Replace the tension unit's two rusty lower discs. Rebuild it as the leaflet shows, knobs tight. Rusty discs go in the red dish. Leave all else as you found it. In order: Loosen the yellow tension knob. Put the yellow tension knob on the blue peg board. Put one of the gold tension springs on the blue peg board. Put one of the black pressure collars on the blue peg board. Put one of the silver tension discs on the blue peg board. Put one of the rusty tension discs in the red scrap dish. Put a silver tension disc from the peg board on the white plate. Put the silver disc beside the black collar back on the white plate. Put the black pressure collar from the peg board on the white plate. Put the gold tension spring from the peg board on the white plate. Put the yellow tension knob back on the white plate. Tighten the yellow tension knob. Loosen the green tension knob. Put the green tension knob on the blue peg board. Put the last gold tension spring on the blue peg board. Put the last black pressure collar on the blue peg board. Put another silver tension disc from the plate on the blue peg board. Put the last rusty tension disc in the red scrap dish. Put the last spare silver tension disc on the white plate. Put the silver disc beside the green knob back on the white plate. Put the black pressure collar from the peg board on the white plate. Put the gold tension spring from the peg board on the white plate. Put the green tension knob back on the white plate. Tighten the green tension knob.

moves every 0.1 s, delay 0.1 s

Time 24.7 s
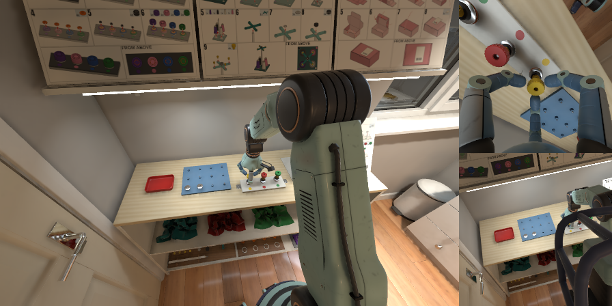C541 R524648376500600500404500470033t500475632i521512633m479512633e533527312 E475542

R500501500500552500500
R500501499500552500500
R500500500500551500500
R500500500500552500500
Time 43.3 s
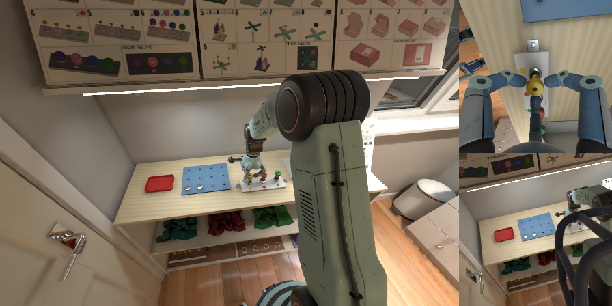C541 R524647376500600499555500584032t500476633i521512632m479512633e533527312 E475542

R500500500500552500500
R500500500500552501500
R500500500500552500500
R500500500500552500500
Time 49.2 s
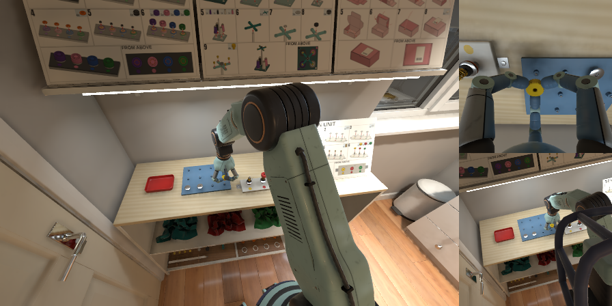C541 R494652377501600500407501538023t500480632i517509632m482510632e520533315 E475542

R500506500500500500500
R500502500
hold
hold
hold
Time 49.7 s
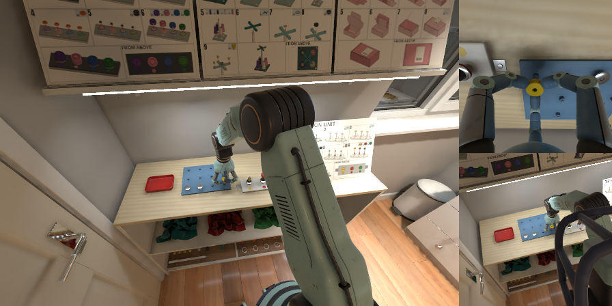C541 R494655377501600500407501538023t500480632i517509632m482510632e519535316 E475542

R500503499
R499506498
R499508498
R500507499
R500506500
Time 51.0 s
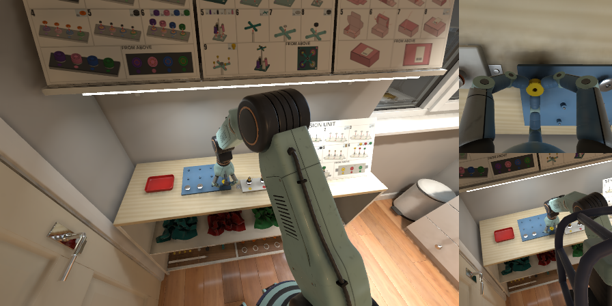C541 R494659376501600500407501538024t500480632i517509632m482509633e518536318 E475542

Rt500495500i503502500m496502500
Rt500495500i504503500m496503500
Rm497502500
hold
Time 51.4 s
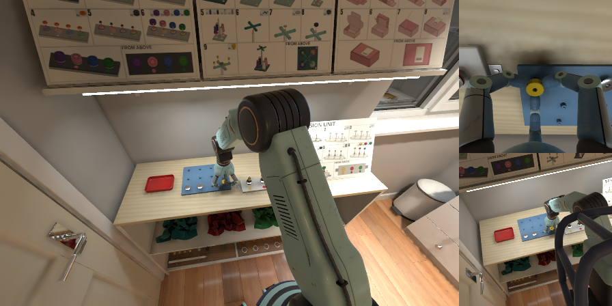C541 R494659376501600500407501538031t500475633i520510632m479511633e518536318 E475542

Ri501501500
R500497500i501501500m500501500
R500491500
R501483500
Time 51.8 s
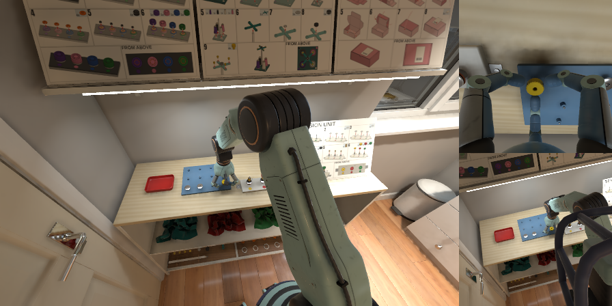C541 R494658376501600500407501538035t500474633i522512632m478513633e518536318 E475542

R502474500
R506469500
R514467500
R526472500
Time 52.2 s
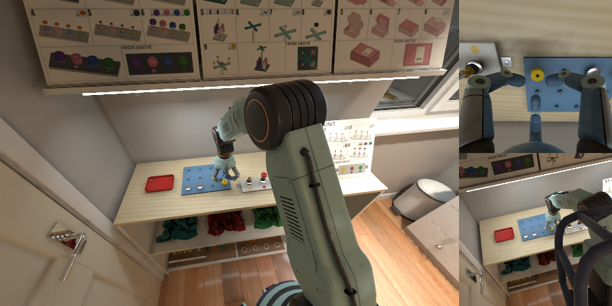C541 R496647376500600500407500538036t500474633i522512632m478513633e521531313 E475542

R538481501
R545489501499501500500
R544496501
R538505500500500500500
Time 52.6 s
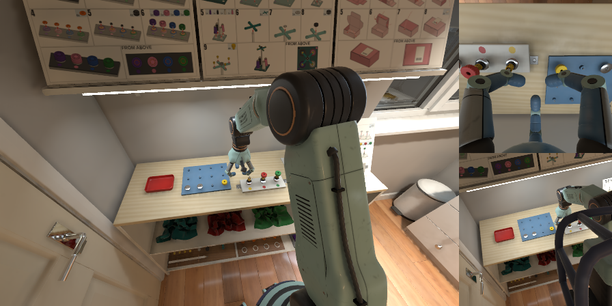C541 R512639376500600500408500539036t500474633i522512632m478513633e528525308 E475542

R530515500
R519523500
R508527501
R502525500
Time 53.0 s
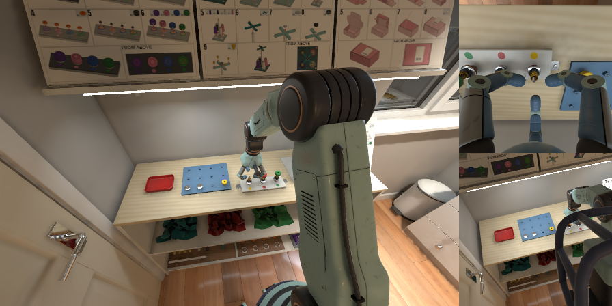C541 R524646376499600500408500538036t500474633i522512632m478513633e533526310 E475542

R499517500
R499509500
hold
hold
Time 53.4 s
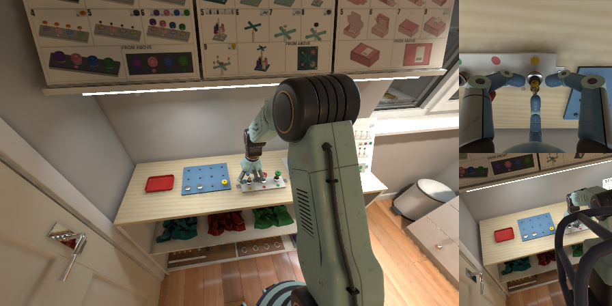C541 R524653376500600500408500538036t500474633i522512632m478513633e532529315 E475542

hold
Rt500506500i496498500m504497500
hold
Ri496498500m504497500
Rt500503500i496498500m505498500
Rt500503500i496498500m505498500
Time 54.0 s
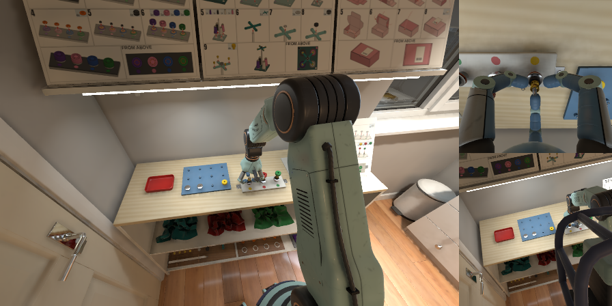C541 R524653376500600500408500538027t500479633i519511632m481510633e532529315 E475542

Rt500503500i496498500m505498500
Rt500504500i496498500m504497500
Rt500504500i496498500m504497500
Rt500504500i496498500m504497500
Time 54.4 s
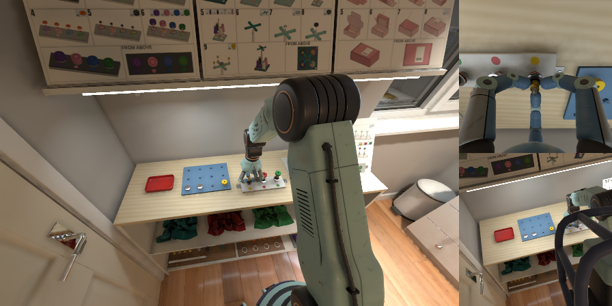C541 R524653376500600500408500538017t500483633i515508632m487508633e532529315 E475542

Rt500505500i496498500m505497500
Rt500500499i499500499m501500499
Rt500502498i497498498m503498497
Rt500503497i496497496m505497496
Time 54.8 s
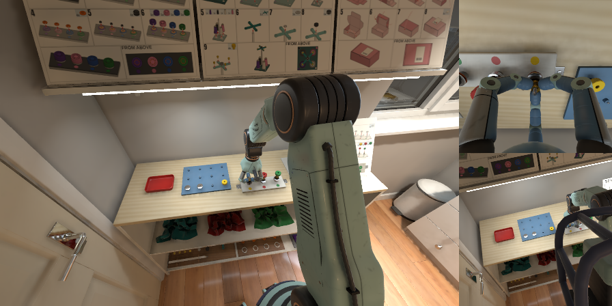C541 R524653376500600500408500538011t500486634i512507633m489506634e532529315 E475542

hold
R500498500i495497497
R500493500
R500487500
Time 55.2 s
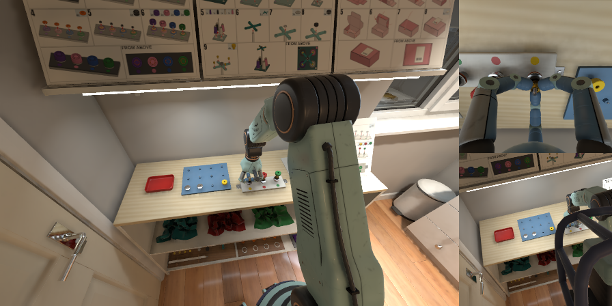C541 R524652376500600500408500538009t500486632i511507632m490505632e533529314 E475542

R500482500
R500480500
R499480500
R493482499
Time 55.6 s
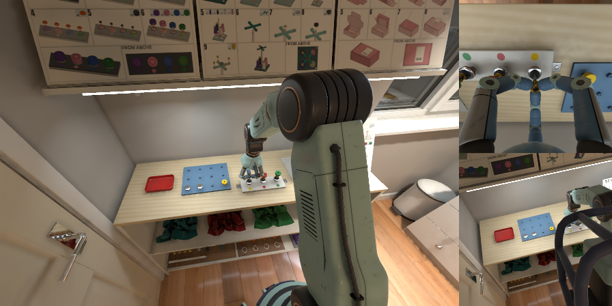C541 R524646376500600500408500539009t500486632i511507632m490505632e533526311 E475542

R484487499
R473491499
R461496499
R453499498
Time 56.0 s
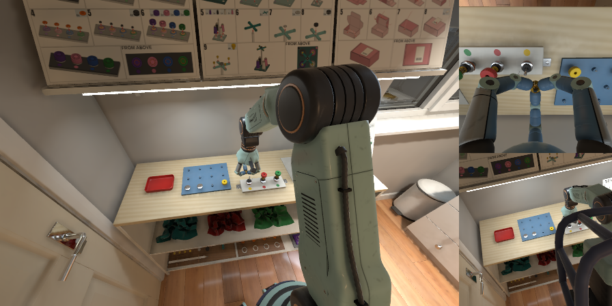C541 R515639376500600500408500539009t500486632i511507632m490505632e529525308 E475542

R450500498
R449502497
R450504497
R456510498
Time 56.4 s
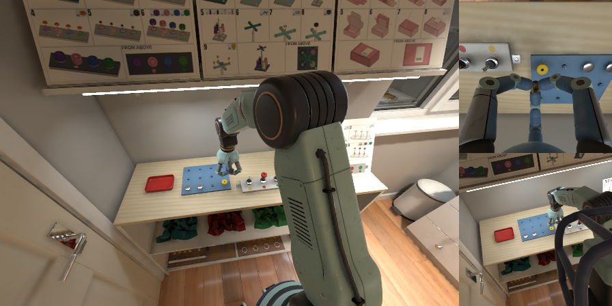C541 R496639375501600500408501538009t500486632i511507632m490505632e522527309 E475542

R464521499
R476528499
R488528500
R496523500
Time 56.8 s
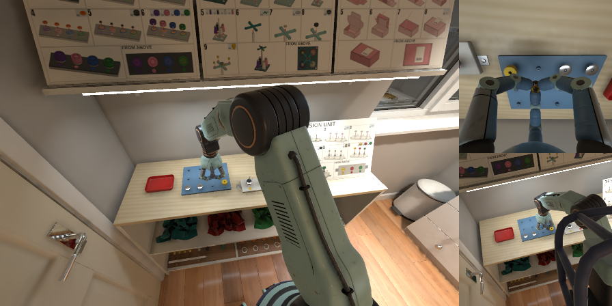C541 R480647375501600500408501538009t500486632i511507632m490505632e514534313 E475542

R499515500
R500508500
hold
R500501500
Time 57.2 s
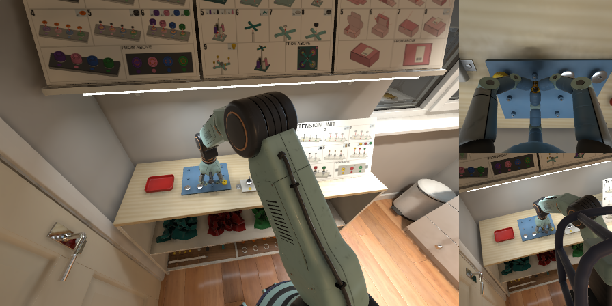C541 R479654375500600500408500539009t500486632i511507632m490505632e512537316 E475542

hold
hold
R501504499
R501507499
R501508500
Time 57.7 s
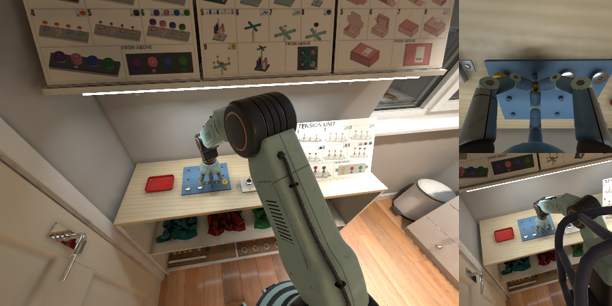C541 R479655375500600500408500538009t500486632i511507632m490505632e512537316 E475542

R500508500
R500506500
R500504500
R500502500
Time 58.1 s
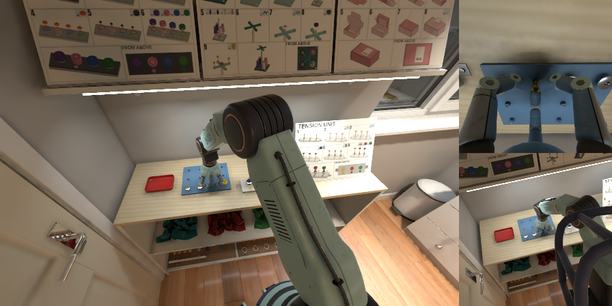C541 R479659375500600500408500538009t500486632i511507632m490505632e511539317 E475542

R500502500i496496497
hold
hold
Ri497498498m503498498
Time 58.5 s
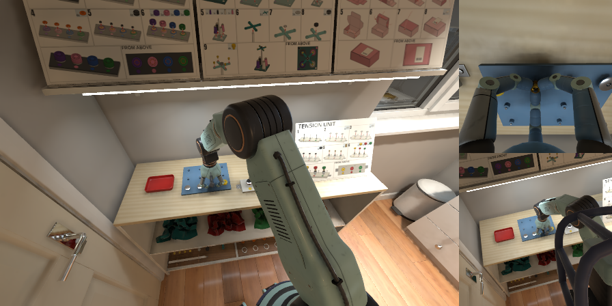C541 R479659375500600500408500538009t500486632i512506632m490505632e511539317 E475542

Rt500501499i499499499m501499499
Rt500499500i501501500m499501500
Rt500497500i503502500m497502500
Rt500495500i504503500m496503500
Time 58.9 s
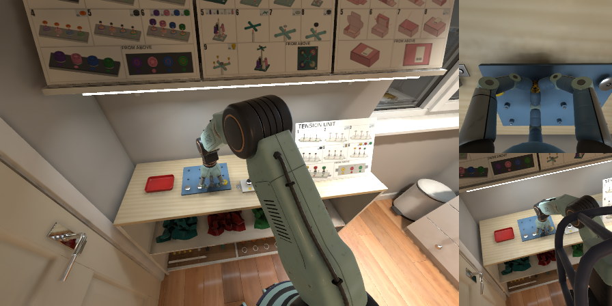C541 R479659375500600500408500538012t500485632i513507632m489506632e511539317 E475542

Rt500490500i509505500m490506500
Rt500493500i506504500m492505500
hold
hold
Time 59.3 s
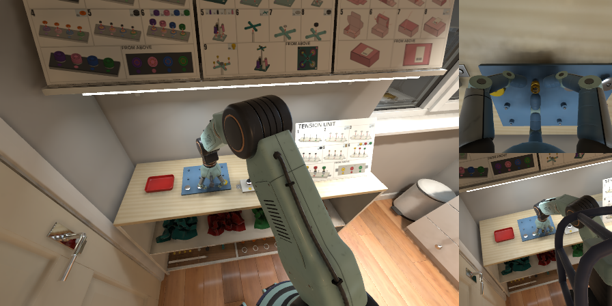C541 R479659375500600500408500538030t500477632i520511632m481511632e511539317 E475542

hold
R500499500
R500494500
R501487500
R501479500
